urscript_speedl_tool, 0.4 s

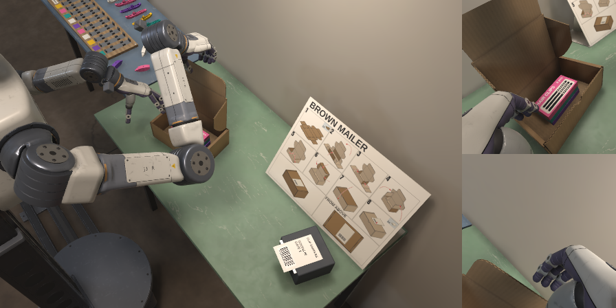R -103 833 934, 9 99 10, 62 -13 78, 39, tips 15 19 124, 21 72 125, 4 74 125, -12 75 122, -28 77 109. L -280 1019 896, 11 96 -27, -92 -1 -40, 96, tips 15 12 123, 21 -104 125, 4 -107 125, -12 -107 122, -28 -104 102. Base. Camera 1927, 0 81 59, 100 0 0

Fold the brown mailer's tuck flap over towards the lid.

speedl(in_tool([0.006, 0.036, 0.025, 0.28, 0.00, 0.00]), a=5) # right
rq_move(149) # right
set_thumb([-0.001, -0.008, 0.000]) # right
set_index([0.000, 0.005, 0.000]) # right
set_middle([0.000, 0.003, 0.000]) # right
set_ring([0.000, 0.000, 0.000]) # right
set_little([0.000, 0.000, 0.000]) # right
speedl(in_tool([-0.232, -0.018, -0.024, -0.19, 0.32, 0.47]), a=5) # left
rq_move(0) # left
set_thumb([0.000, 0.000, 0.000]) # left
set_index([0.000, 0.000, 0.000]) # left
set_middle([0.000, 0.000, 0.000]) # left
set_ring([0.000, 0.000, 0.000]) # left
set_little([0.000, 0.000, 0.000]) # left
set_base([0.000, 0.000, 0.000])
